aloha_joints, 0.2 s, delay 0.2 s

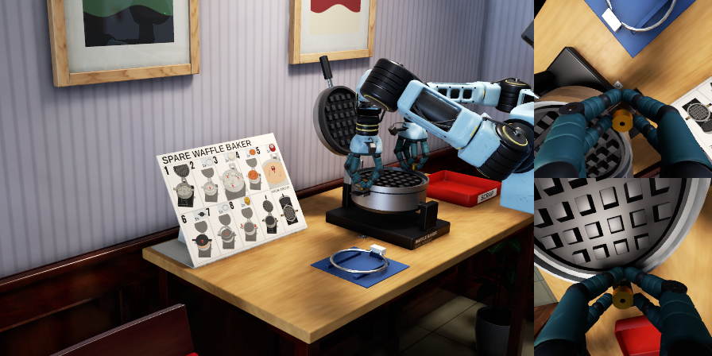R joints 97 32 -91 90 -85 92 -108, 503 -114 174, 0 0 -100, 97 -24 0, 0, tips 19 -5 130, 19 9 130, -19 19 131, -19 -20 131. L joints 125 30 -127 97 -61 72 99, 486 140 176, 0 0 -100, 69 73 0, 0, tips 19 4 130, 19 -9 130, -19 -20 131, -19 20 131. Torso joints 662. Base. Camera -495 1502 664, 68 -68 -28, -71 -71 1
[2.185, 0.529, -2.212, 1.692, -1.067, 1.248, 1.720, 0.00, 0.019, 0.004, 0.130, 0.019, -0.009, 0.130, -0.019, -0.020, 0.131, -0.019, 0.020, 0.131, 1.685, 0.561, -1.582, 1.575, -1.478, 1.613, -1.883, 0.00, 0.019, -0.005, 0.130, 0.019, 0.009, 0.130, -0.019, 0.019, 0.131, -0.019, -0.020, 0.131, 0.662, 0.000, 0.000, 0.000]

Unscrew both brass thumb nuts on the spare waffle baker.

[2.214, 0.463, -2.247, 1.685, -1.011, 1.213, 2.643, 0.00, 0.019, 0.002, 0.129, 0.019, -0.005, 0.129, -0.019, -0.014, 0.129, -0.019, 0.017, 0.130, 1.664, 0.603, -1.553, 1.653, -1.488, 1.627, -2.756, 0.00, 0.019, -0.002, 0.129, 0.019, 0.005, 0.129, -0.019, 0.016, 0.130, -0.019, -0.013, 0.129, 0.662, 0.000, 0.000, 0.000]
